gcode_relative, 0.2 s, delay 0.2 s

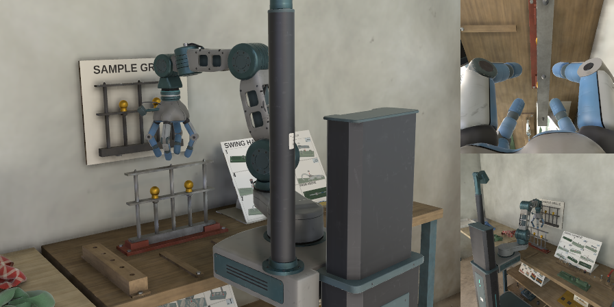R 553 20 285, 0 0 -100, 63 -77 0, 71, tips 0 -45 157, 45 0 157, 0 45 157, -45 0 157. Base. Camera -860 964 600, 76 -63 -19, -64 -77 -2

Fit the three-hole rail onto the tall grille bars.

G91 G1 X-33.8 Y3.2 Z2.8 A0.0 B0.0 C0.0 S70.4
